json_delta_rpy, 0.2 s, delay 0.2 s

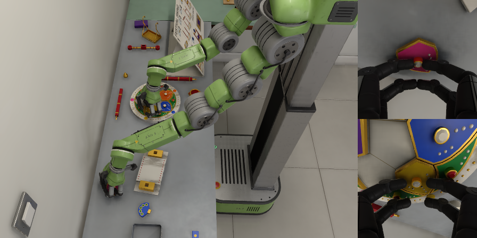R 511 17 21, 22 15 -96, -64 76 -3, 28, tips 18 -23 130, 18 21 130, -18 19 130, -18 -19 130. L 631 403 14, 34 19 -92, -50 87 0, 10, tips 18 14 130, 18 -13 130, -18 -7 129, -18 6 128. Base. Camera 331 933 1269, 2 -58 -82, -100 -4 0

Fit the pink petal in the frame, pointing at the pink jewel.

{"right": {"position": {"x": -3.9, "y": -1.4, "z": 12.9}, "rotation": {"roll": -0.6, "pitch": 0.2, "yaw": 0.0}, "grip": 0.32, "thumb": {"thumb_x": 0.0, "thumb_y": -3.6, "thumb_z": -0.1}, "index": {"index_x": 0.0, "index_y": 5.7, "index_z": -0.1}, "middle": {"middle_x": 0.0, "middle_y": 5.6, "middle_z": -0.2}, "ring": {"ring_x": 0.0, "ring_y": -5.6, "ring_z": -0.2}}, "left": {"position": {"x": 0.1, "y": -5.9, "z": 15.3}, "rotation": {"roll": -0.1, "pitch": 0.2, "yaw": -1.0}, "grip": 0.00, "thumb": {"thumb_x": 0.0, "thumb_y": 1.8, "thumb_z": 0.3}, "index": {"index_x": 0.0, "index_y": -2.8, "index_z": 1.0}, "middle": {"middle_x": 0.0, "middle_y": -2.3, "middle_z": 0.7}, "ring": {"ring_x": 0.0, "ring_y": 2.2, "ring_z": 0.7}}}
